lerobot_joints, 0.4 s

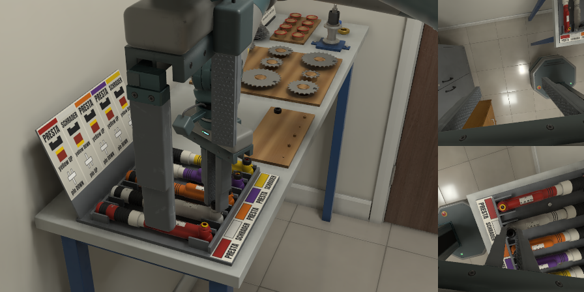R joints 96 0 -103 98 -85 76 -150, 494 125 914, 0 0 -100, 92 -40 0, 19. L joints 15 122 9 112 128 -99 23, 360 500 1253, 0 0 -100, 0 -100 0, 128. Torso joints 694. Base. Camera 179 886 1542, 32 -79 -53, -92 -38 1
{"right_j1.pos": 96.5, "right_j2.pos": 0.0, "right_j3.pos": -102.8, "right_j4.pos": 97.8, "right_j5.pos": -85.2, "right_j6.pos": 76.4, "right_j7.pos": -149.7, "right_grip.pos": 15, "left_j1.pos": 14.7, "left_j2.pos": 121.6, "left_j3.pos": 8.6, "left_j4.pos": 111.5, "left_j5.pos": 128.0, "left_j6.pos": -99.3, "left_j7.pos": 23.0, "left_grip.pos": 100, "t1.pos": 694.2, "forward.pos": 0.0, "left.pos": 0.0, "turn_left.pos": 0.0}

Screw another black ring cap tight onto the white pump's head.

{"right_j1.pos": 96.3, "right_j2.pos": -0.1, "right_j3.pos": -103.2, "right_j4.pos": 97.8, "right_j5.pos": -85.5, "right_j6.pos": 76.0, "right_j7.pos": -163.1, "right_grip.pos": 10, "left_j1.pos": 14.7, "left_j2.pos": 121.5, "left_j3.pos": 8.5, "left_j4.pos": 111.6, "left_j5.pos": 127.9, "left_j6.pos": -99.2, "left_j7.pos": 23.1, "left_grip.pos": 100, "t1.pos": 695.2, "forward.pos": 0.0, "left.pos": 0.1, "turn_left.pos": 0.0}
